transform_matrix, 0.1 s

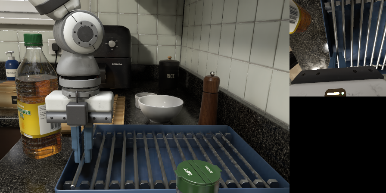R 477 195 969, 0 0 -100, 100 -3 0, 7. Base. Camera 548 -226 1199, 10 96 -26, 100 -9 3
matrix: 0.033 0.999 -0.001 0.477 0.999 -0.033 0.000 0.195 0.000 -0.001 -1.000 0.969; gripper: 0.007
base: 0.000 0.000 0.000

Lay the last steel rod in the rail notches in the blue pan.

matrix: 0.032 0.999 0.002 0.477 0.999 -0.032 0.003 0.195 0.003 0.002 -1.000 0.954; gripper: 0.000
